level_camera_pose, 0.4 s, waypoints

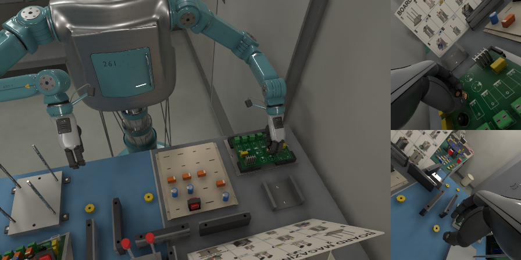R -327 695 492, 0 100 0, 24 0 -97, 34, tips 15 23 124, 21 71 125, 4 71 125. L 287 860 653, 0 100 0, -24 0 97, 13, tips 15 -32 124, 24 -61 125, 6 -59 126. Base. Camera 892, 1 76 65, 100 -1 0
R418674373500600500524500403034t500500500i500500500m500500500 L572715413500600500476500597013t500500500i500500500m500500500 B500500500

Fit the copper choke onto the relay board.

R418674373500600500523500403034t501500500 L572715413500600500477500597014t500501500i500499500m500499500 B500501500
